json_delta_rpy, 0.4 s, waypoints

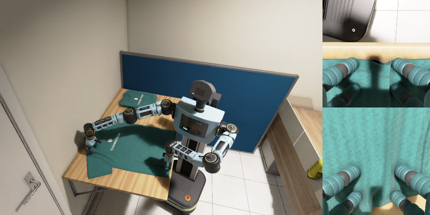R 464 -649 17, 0 -2 -100, 95 30 0, 40, tips 19 -27 131, 19 30 131, -19 26 131, -19 -26 131. L 279 -80 16, 0 0 -100, 95 31 0, 40, tips 19 27 131, 19 -29 131, -19 -29 131, -19 27 131. Base. Camera 1117 208 1259, -71 -33 -62, -48 87 8

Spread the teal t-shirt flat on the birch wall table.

{"right": {"position": {"x": 1.0, "y": -0.5, "z": -2.1}, "rotation": {"roll": -0.1, "pitch": 0.0, "yaw": 0.0}, "grip": 0.24, "thumb": {"thumb_x": 0.0, "thumb_y": 7.6, "thumb_z": 0.0}, "index": {"index_x": 0.0, "index_y": -7.1, "index_z": 0.0}, "middle": {"middle_x": 0.0, "middle_y": -9.1, "middle_z": 0.0}, "ring": {"ring_x": 0.0, "ring_y": 8.9, "ring_z": 0.0}}, "left": {"position": {"x": 0.0, "y": 0.3, "z": -1.4}, "rotation": {"roll": -0.1, "pitch": -0.1, "yaw": -0.1}, "grip": 0.31, "thumb": {"thumb_x": 0.0, "thumb_y": -7.8, "thumb_z": 0.0}, "index": {"index_x": 0.0, "index_y": -2.1, "index_z": 0.0}, "middle": {"middle_x": 0.0, "middle_y": 6.9, "middle_z": 0.0}, "ring": {"ring_x": 0.0, "ring_y": -7.5, "ring_z": 0.0}}}
